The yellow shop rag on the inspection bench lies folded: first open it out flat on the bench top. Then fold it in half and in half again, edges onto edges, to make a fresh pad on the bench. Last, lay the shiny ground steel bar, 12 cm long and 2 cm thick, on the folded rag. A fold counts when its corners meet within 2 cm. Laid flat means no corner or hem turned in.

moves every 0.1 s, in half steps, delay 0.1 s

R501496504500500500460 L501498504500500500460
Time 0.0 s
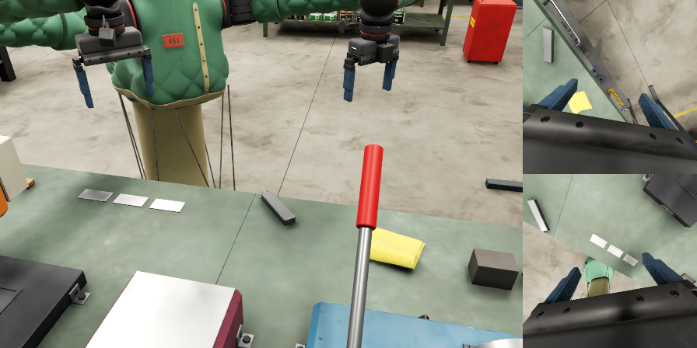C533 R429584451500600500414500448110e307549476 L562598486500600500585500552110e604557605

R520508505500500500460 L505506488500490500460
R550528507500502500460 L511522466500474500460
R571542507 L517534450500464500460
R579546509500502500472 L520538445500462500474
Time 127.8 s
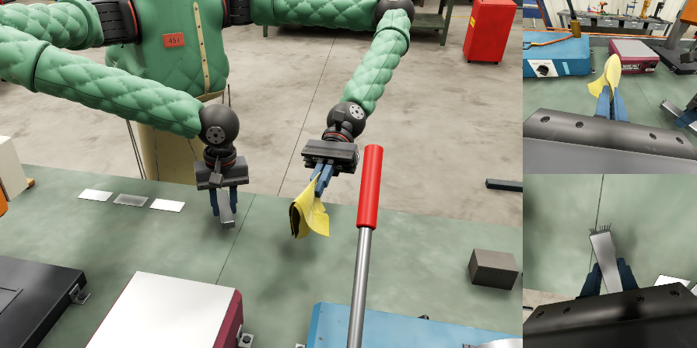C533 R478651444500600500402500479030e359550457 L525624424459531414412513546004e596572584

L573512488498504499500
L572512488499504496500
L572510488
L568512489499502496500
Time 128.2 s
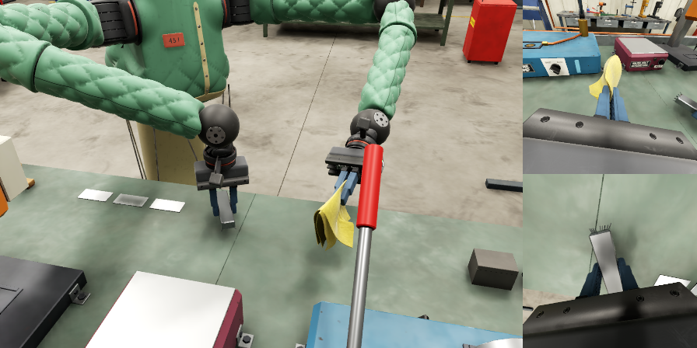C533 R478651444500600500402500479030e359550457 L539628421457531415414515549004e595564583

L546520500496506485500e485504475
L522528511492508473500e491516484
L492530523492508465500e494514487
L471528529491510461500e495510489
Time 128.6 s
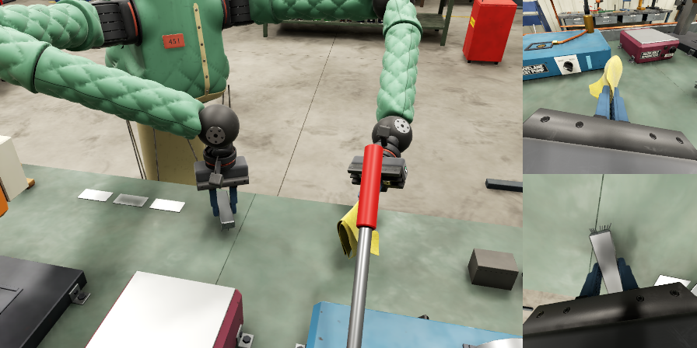C533 R478651444500600500402500479030e359550458 L549633420457533416418526552004e594562582

L462530534493514458500e492504486
L462528534492516457500e489494482
L465526532493516454500e486486479
L469524529494516456500e486488479
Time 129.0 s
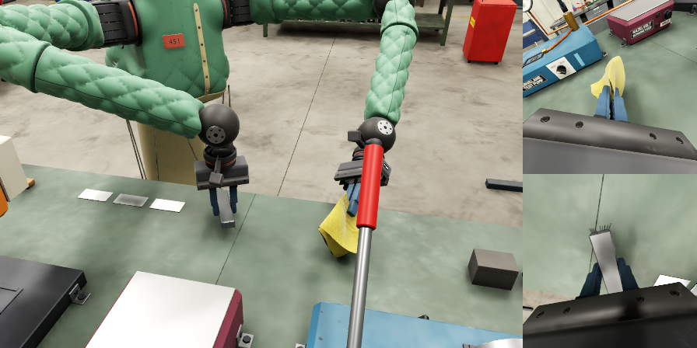C533 R478651445500600500402500479030e359550458 L542639426461540417436553556004e595562584

L481514520497510474500
L492502508500504492500
hold
hold
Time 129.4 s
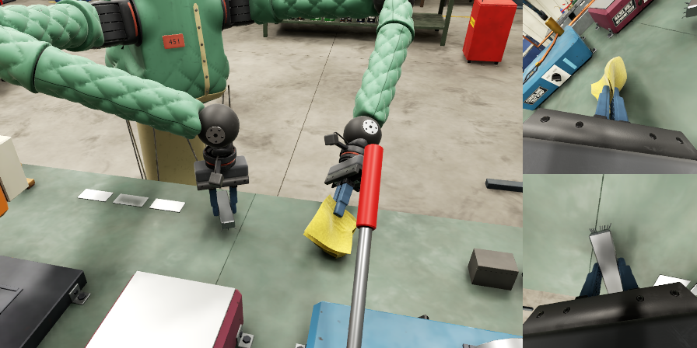C533 R478651444500600500402500479030e359550458 L538643430463546419453566559004e594560583

L499498504
hold
hold
hold
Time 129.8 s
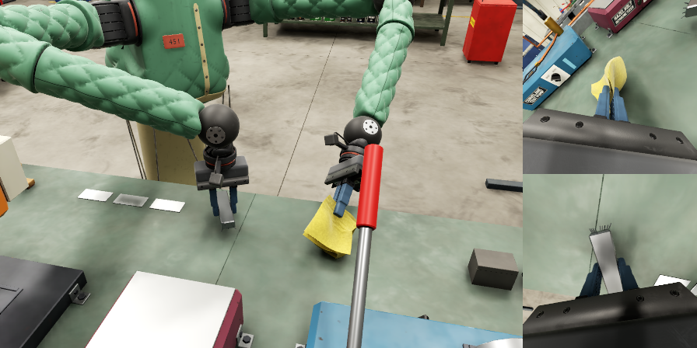C533 R478651444500600500402500479030e359550458 L538643430463546419453566559004e594560583

hold
L484504519498502492500
L468512536496504485500
L462516544497506480500e511544509
L464514543497508480500
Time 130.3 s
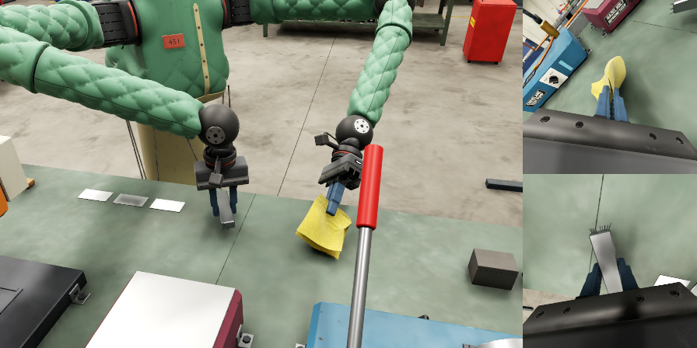C533 R477651444500600500402500479030e359550458 L533646436466548419461571558004e597566587

L468514536495512476500
L475514528496514470500e491502484
L476514525497516466500e488492478
L478514525497516468500e491496482
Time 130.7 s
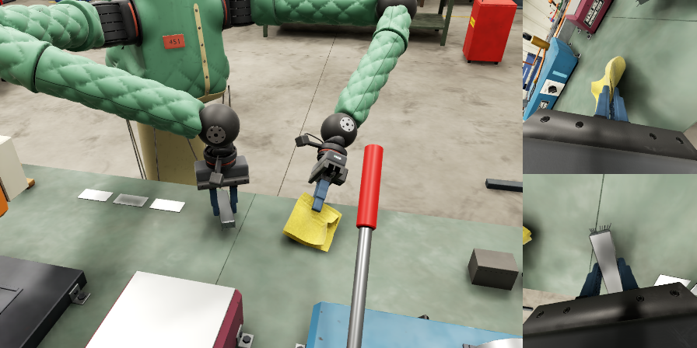C533 R478651445500600500402500479030e359551458 L527649442469552421483579559004e598568589

L478514525495516468500
L475516528495518468500e491506482
L476516527493518469500e494512487
L478514525494518472500e494512487
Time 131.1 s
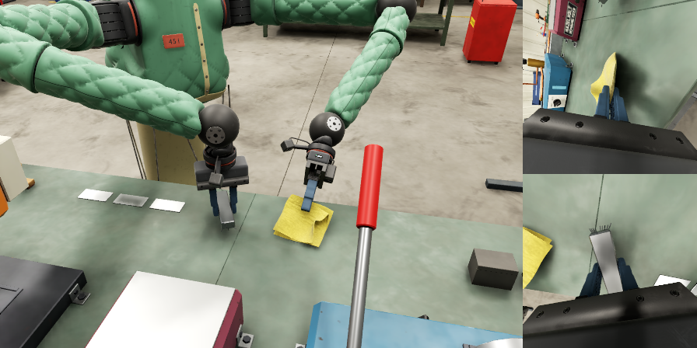C533 R478651445500600500402500479030e359550457 L523653447471556422507582557004e598569589

L485506514497510482500
hold
hold
L499498504500502500500
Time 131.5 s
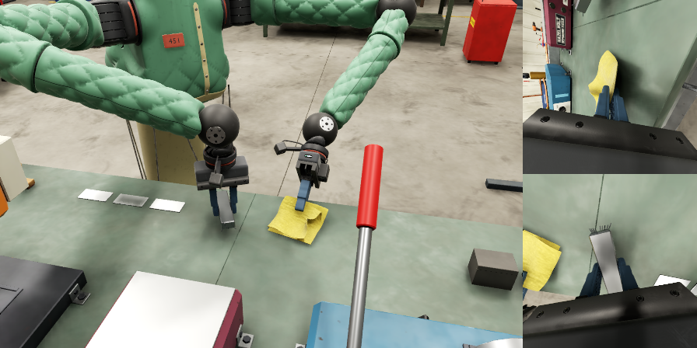C533 R478651444500600500402500479030e359550457 L521654449473557423519582554004e599571589

L499498504
hold
L501498502500500500519
hold
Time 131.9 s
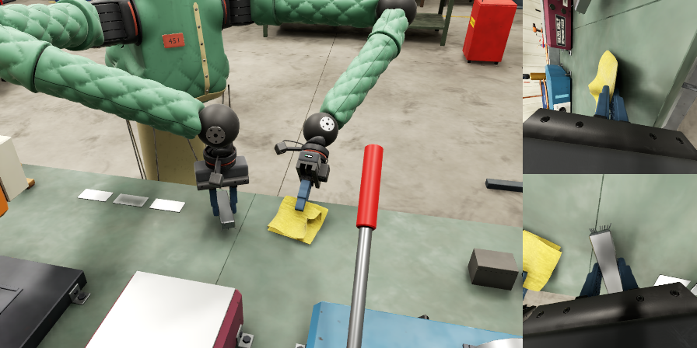C533 R478651444500600500402500479030e359550457 L521654449472557423519582554004e599571589

hold
hold
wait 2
L500496506
L503496520
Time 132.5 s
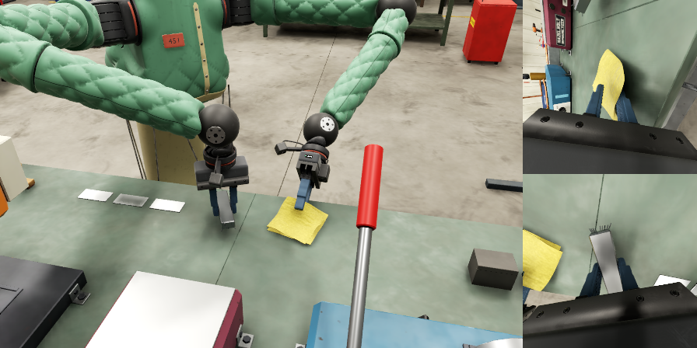C533 R478651444500600500402500479030e359550457 L521654449472557423519582554023e599571589

L510498535
L514498542e514516527
L514496542e515524531
L517490539e512512528
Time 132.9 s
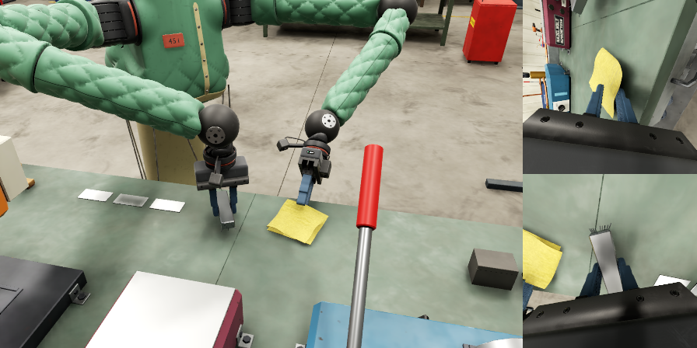C533 R478651444500600500402500479030e359550457 L523654455472557423519582554023e602572595

L518482536e508488523
L524466527e505464517
L523456516e501452510
L517468508e498464501
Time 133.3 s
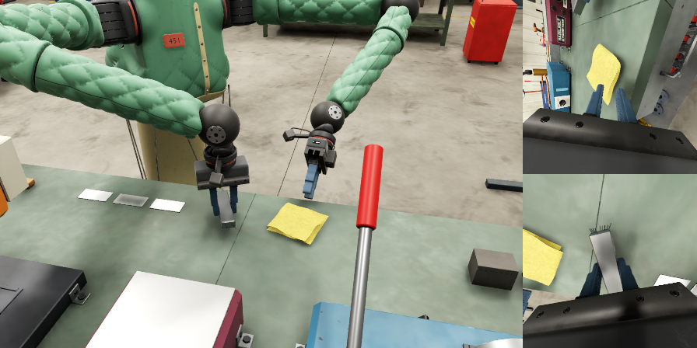C533 R478651445500600500402500479030e359550457 L528649462472557423519582554023e605568605

L505486503e495484489
Le493494483
hold
L498498499502500499500
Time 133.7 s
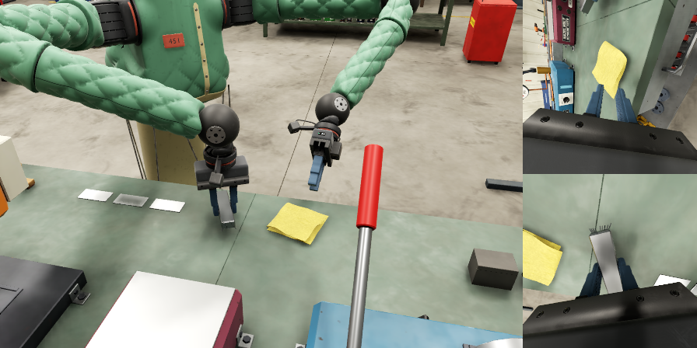C533 R478651445500600500402500479030e359551457 L530647462472557423519582554023e605566605

L488498478513502494500e467446432
L481498453524504489500e438400391
L478494442528504488500e420388377
L480494443526504489500e424418392
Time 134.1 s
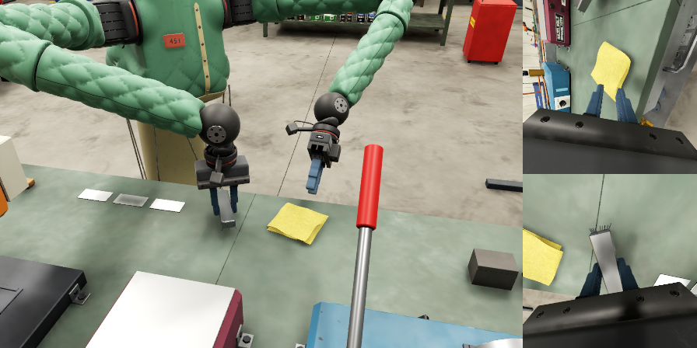C533 R478650445500600500402500479030e359550458 L528647457473565429523576560023e600556595

L481494447526506489500e442476410
L479494448528506488500e454520417
L479496448530506489500
L481496445530506489500
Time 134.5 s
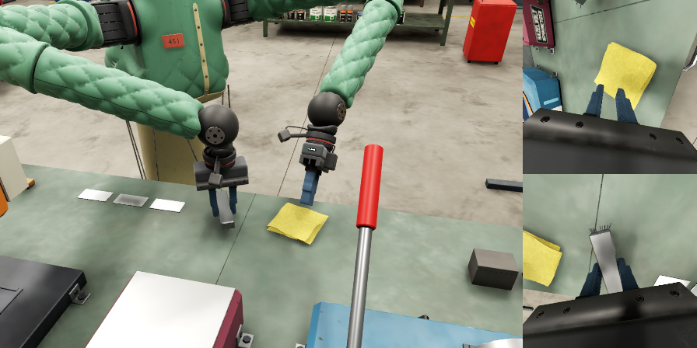C533 R477651444500600500402500479030e359550458 L523647442478582447533557575023e584546573

L481506455525504491500
L485520467515502494500
L492528477507502496500
L496534487
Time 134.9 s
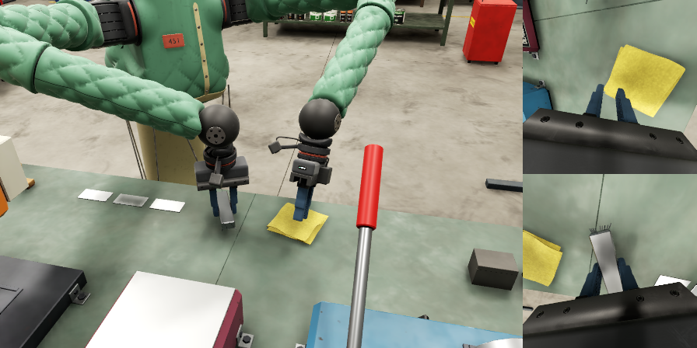C533 R478651444500600501402500479030e359550457 L519649433481590461538543582023e577550563

L501530496
L501520502
L499508502
L499500502
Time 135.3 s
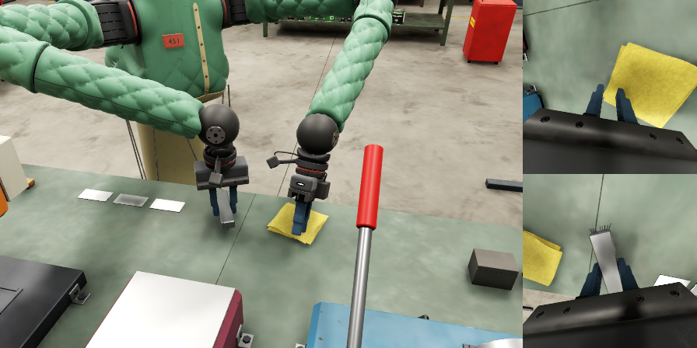C533 R478651444500600500402500479030e359550458 L519656431482591462539542582023e575554560

hold
hold
hold
hold
hold
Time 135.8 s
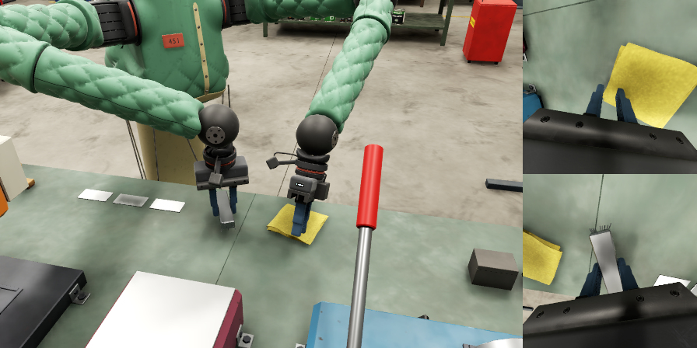C533 R478651444500600500402500479030e359550457 L519656431482591462539542582023e575554560

hold
L503500503500496500500
L505500505500492500500
L507500504498492501500
L510500506498492501500
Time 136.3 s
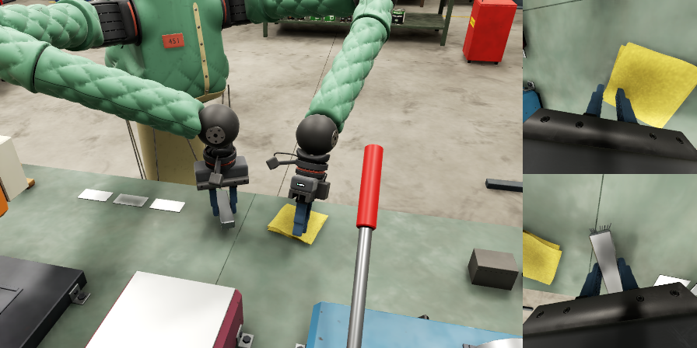C533 R477651444500600500402500479030e359550457 L519656431483591462536542583022e575554560

L510500506500492500500
L508500506500494500500
L504500505500496500500
hold
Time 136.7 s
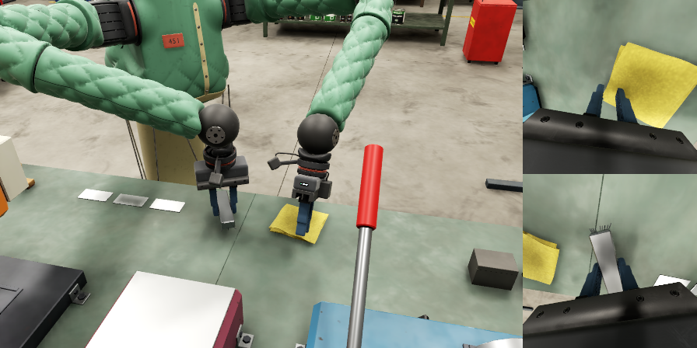C533 R478651444500600500402500479030e359550457 L521656431485591460532542585022e575552560

L501500504
hold
L501496504
R503490503 L503476503e493506491
R507488502 L511456503e498496499
R511488503 L537446504503500497500
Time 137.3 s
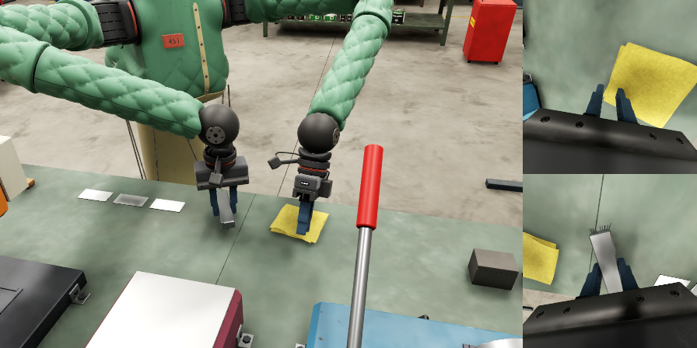C533 R478651444500600500402500479030e360550457 L522653431485591461532542585023e575549561

R516488504 L564452507507500496500
R534492503500498500500 L581456507510500497500
R552494502500496500500 L590462508512500497500
R561494502498494501500 L589464506512500497500
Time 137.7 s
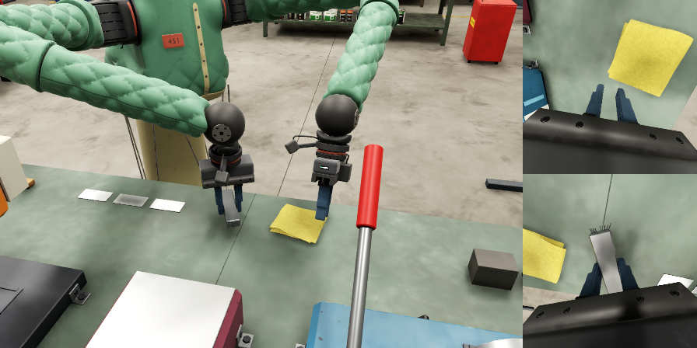C533 R482650444501600501402501478030e363550457 L534644432487593465533537587023e578548565

R561494502498494501500e574512498 L589464506511500495500e501514498
R561494502500494500500e577512499 L590462508511500495500e498512492
R557492503500496500500 L588462509511500495500e495516489
R559492502500496500500 L590462508509500495500e494516485
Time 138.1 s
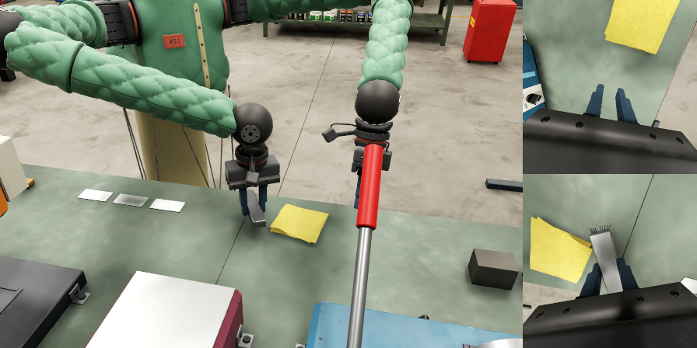C533 R496650444500600500403500474030e376551456 L553637432490596473534529590023e581548568

R559492502498494501500 L587462507509500495500e490518480
R559492502498494499500 L587462507511498495500
R559494502499494498500 L583466508511498495500
R559496502500494500500 L551478504
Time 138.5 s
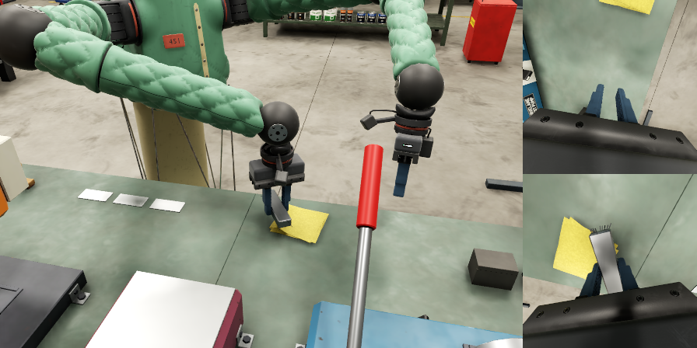C533 R509650443500600500405500470030e389552457 L573629433493598481534520592023e581547569

R554500501 L516490504502500499500
R536510502500498500500
R515520502
R500522500 L494496502
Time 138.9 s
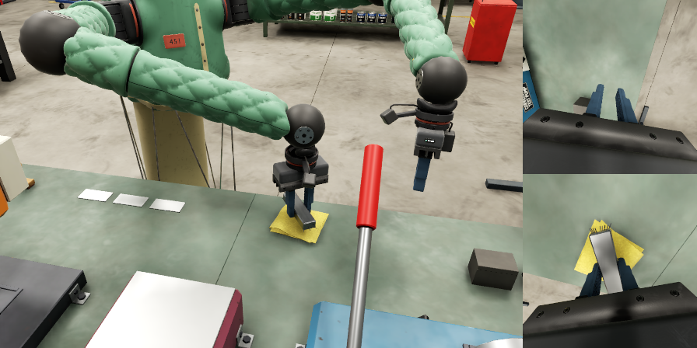C533 R520652443499600500405499467030e400555458 L580627433494598484534517592023e581547569

R498516501
R496512501e523520502
R499508502
hold
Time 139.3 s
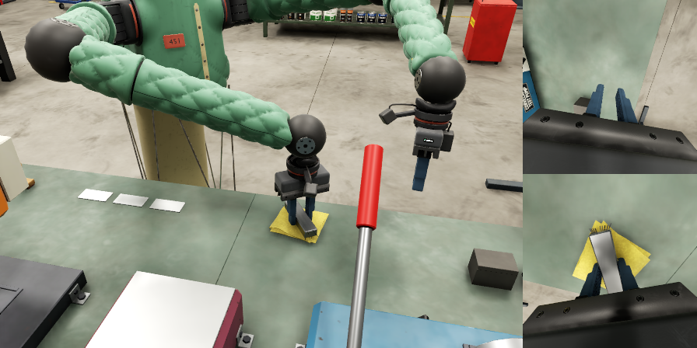C533 R520657443499600500406500467030e402557458 L580627433494598484534517592023e581547569

L499496502
hold
L499496502
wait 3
L498496501
hold
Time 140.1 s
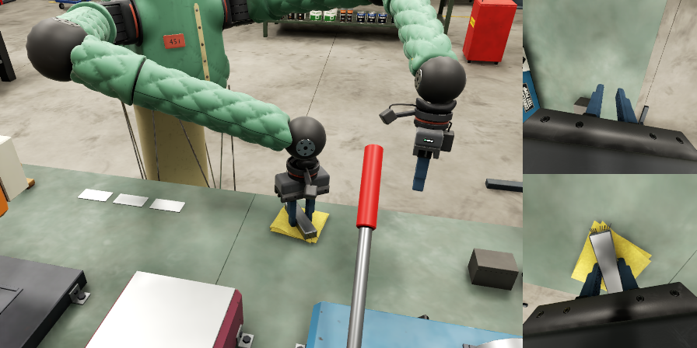C533 R521658443500600500406500467030e402557458 L580627433494598484534517592023e581547569

hold
hold
R496498501498498499520
R496500501
R496498501
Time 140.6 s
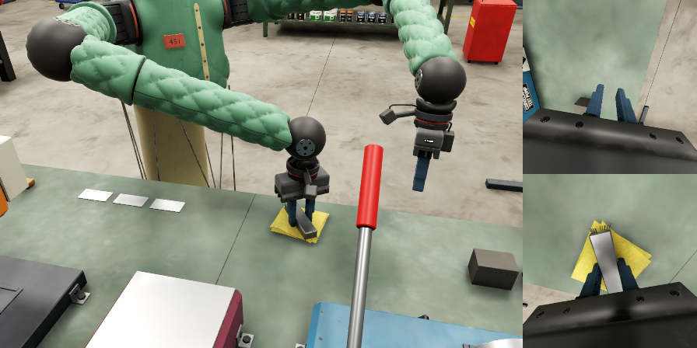C533 R521658443500600500406500467030e402557458 L580627433494598484534517592023e581547568

hold
R498494501
R498484501
R496460501
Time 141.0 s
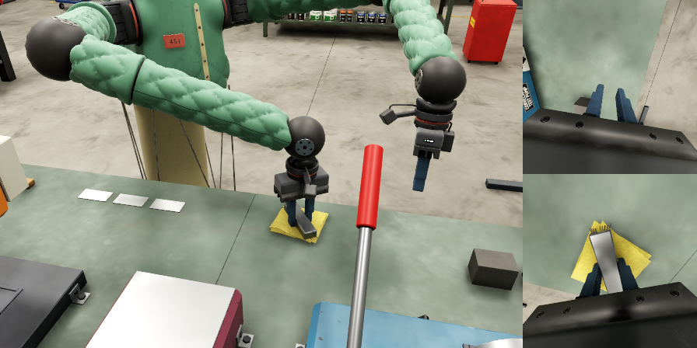C533 R520657443500600499406500466048e401557458 L580627433494598484534517592023e581548568

R497440503
R495430504
R487432506
R465434510e475476501 L499496502
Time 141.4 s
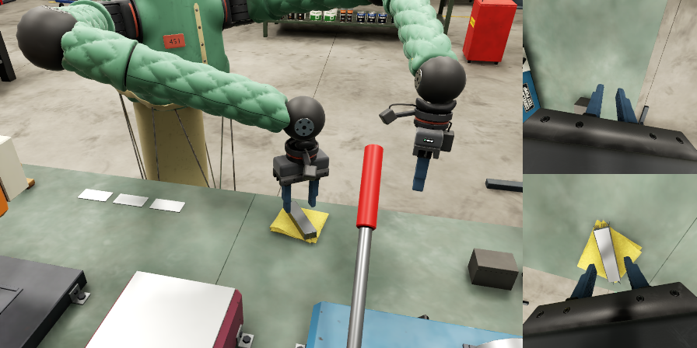C533 R520645443500600499406500466050e399552458 L580627433494598484534517592023e581547568

R444438514e458472499
R428442518
R422448520
R419448521
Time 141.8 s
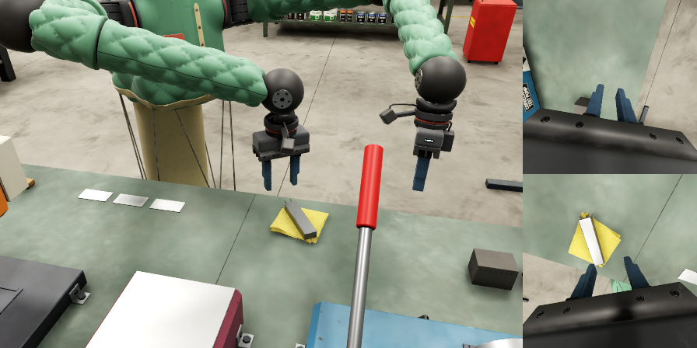C533 R505631447500600499406500466050e382542459 L580627433494598484534517592023e581547569

R420448520
R420450520e435486504
R426454518e441486506
R454470513
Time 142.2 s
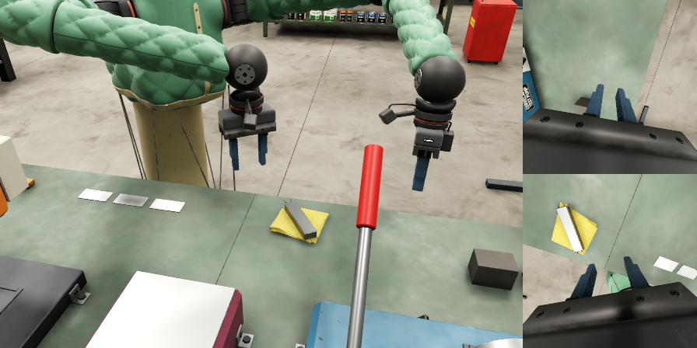C533 R488621451501600499406500466050e364537461 L580627433494598484534517592023e581547568

R485488506
hold
R502498501 L503500503
hold
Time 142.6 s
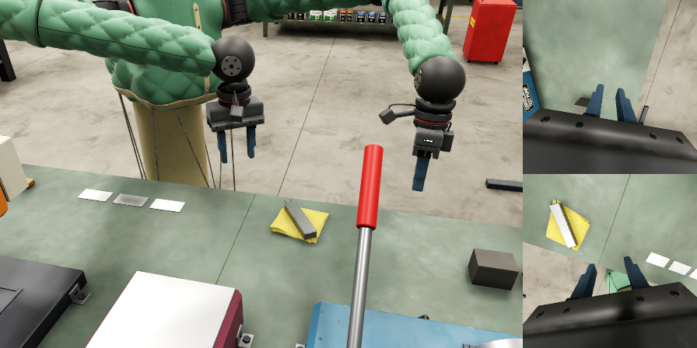C533 R486620452500600499406500466050e362536461 L580627433494598484534517592023e581548568

L499494504
R499496504
hold
hold
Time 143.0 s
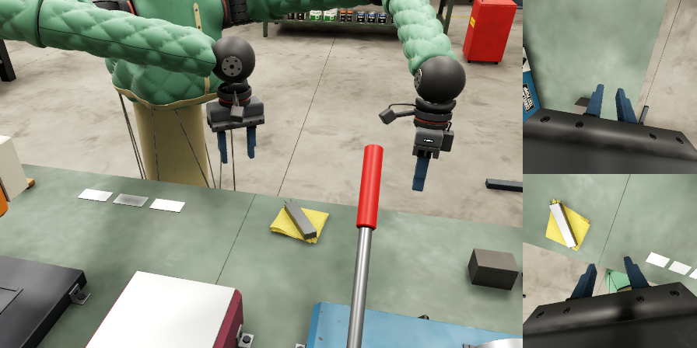C533 R486620452500600499406500466050e362536461 L580627433494598484534517592023e581547568

hold
hold
hold
hold
hold
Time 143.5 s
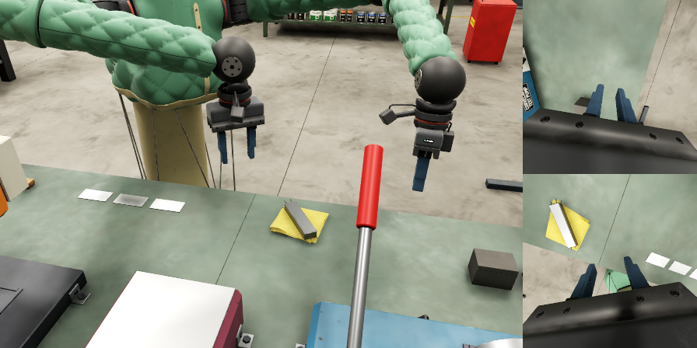C533 R486620452500600499406500466050e362536461 L580627433494598484534517592023e581548568

hold
hold
hold
hold
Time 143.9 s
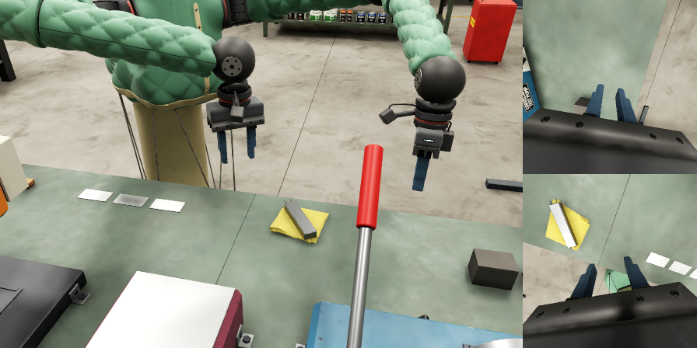C533 R486620452500600499406500466050e362536461 L580627433494598484534517592023e581548568

done
